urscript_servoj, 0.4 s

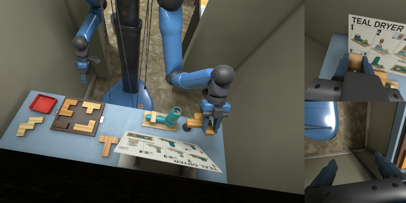R joints 4 -54 142 0 -68 77, 201 -222 25, 34 -2 -94, 93 16 33, 94. L joints 34 24 125 15 -111 -25, 532 456 291, 62 13 -78, 3 -99 -14, 33. Torso joints 702. Base. Camera 723 173 834, -46 6 -89, -11 99 12
servoj([0.0648, -0.9388, 2.4781, 0.0054, -1.1944, 1.3477]) # right
rq_move(0) # right
servoj([0.5920, 0.4253, 2.1750, 0.2560, -1.9438, -0.4382]) # left
rq_move(165) # left
set_torso([0.702])
set_base([0.000, 0.000, 0.0000])

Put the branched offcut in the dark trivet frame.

servoj([0.0654, -0.9393, 2.4779, 0.0063, -1.1932, 1.3468]) # right
servoj([0.3726, 0.2807, 2.3629, 0.1821, -1.9225, -0.2725]) # left
rq_move(255) # left
set_base([0.000, 0.000, 0.0001])
